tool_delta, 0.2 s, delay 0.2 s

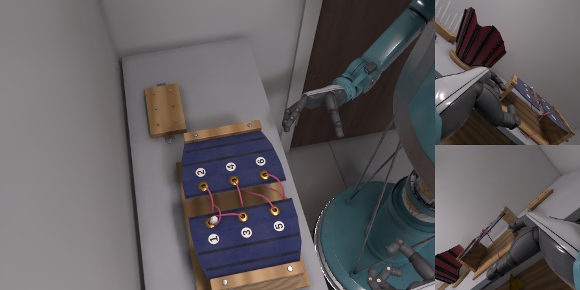R 197 832 548, -21 0 -98, -98 -1 21, 96, tips 15 -12 123, 21 106 124, 4 106 125. L 263 779 234, -72 14 68, 69 0 73, 24, tips 16 -19 106, 16 -75 108, 6 -43 74. Base. Camera 1674, -2 85 52, 100 3 0

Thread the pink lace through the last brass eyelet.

done
